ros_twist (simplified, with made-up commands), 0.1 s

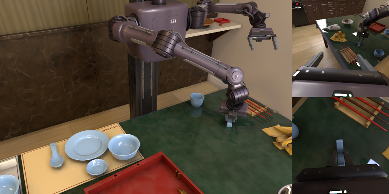R 514 128 17, -29 33 -90, 75 67 0, 22. L 350 481 250, 74 -46 -50, -54 -84 -3, 110. Base. Camera 1118 -652 695, -75 41 -53, 48 88 0

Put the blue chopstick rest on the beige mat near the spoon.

right_twist: {linear: {x: 0.000, y: 0.000, z: 0.000}, angular: {x: 0.00, y: 0.00, z: 0.00}}
right_gripper: {position: 0.011}
left_twist: {linear: {x: 0.000, y: 0.000, z: 0.000}, angular: {x: 0.00, y: 0.00, z: 0.00}}
left_gripper: {position: 0.110}
cmd_vel: {linear: {x: 0.000, y: 0.000}, angular: {z: 0.00}}
